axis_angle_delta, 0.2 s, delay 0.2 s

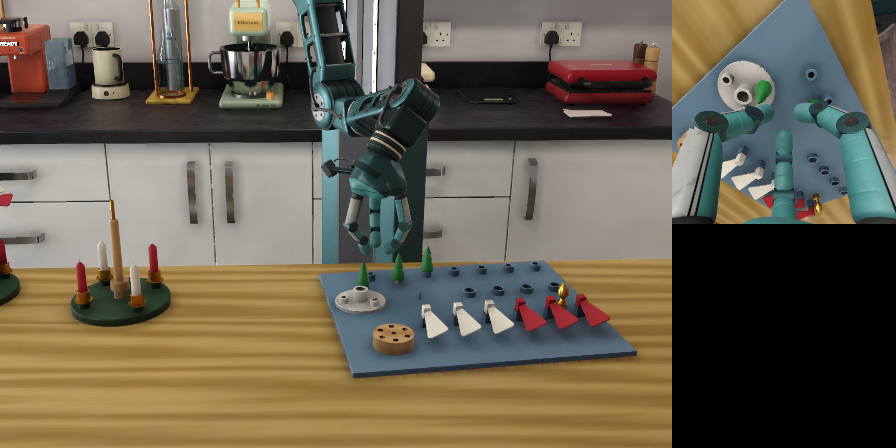R 264 349 97, 0 1 -100, -97 24 0, 24, tips 0 -20 152, 17 10 152, -18 10 152. Base. Camera 1215 1168 600, -68 -65 -35, -69 72 1

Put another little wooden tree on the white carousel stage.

position: -4.8 0.7 -0.7; rotation: -0.07 -0.17 0.98 1.7; gripper: 2.4; thumb: 0.0 -0.1 0.0; index: 0.0 0.0 0.0; middle: 0.0 0.0 0.0
